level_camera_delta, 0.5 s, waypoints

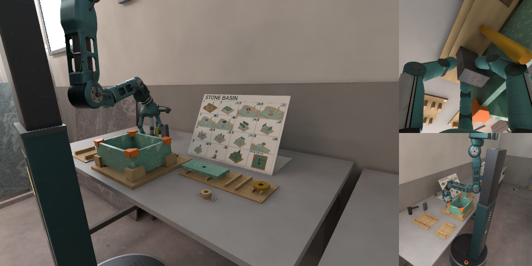R -248 286 1060, -4 99 -11, -68 -10 -72, 34, tips 0 -24 152, 23 13 151, -22 13 152. Base. Camera 383, -2 26 96, 100 7 0

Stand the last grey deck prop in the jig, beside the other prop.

R499469509500509499508t500495501i503501501m497502501 B500500500
